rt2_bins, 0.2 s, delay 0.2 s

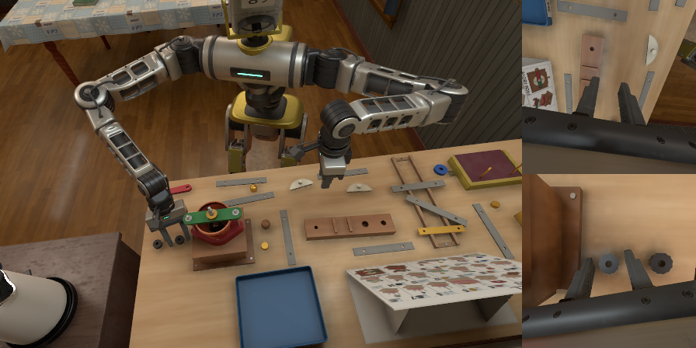R 519 -150 18, 35 24 -91, 57 -82 0, 44. L 350 250 222, 0 0 -100, -97 -23 0, 29. Base. Camera 776 206 827, -55 -16 -82, -22 97 -4

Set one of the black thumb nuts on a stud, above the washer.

0 128 128 128 128 128 128 254 128 128 128 128 128 128 188 128 128 128
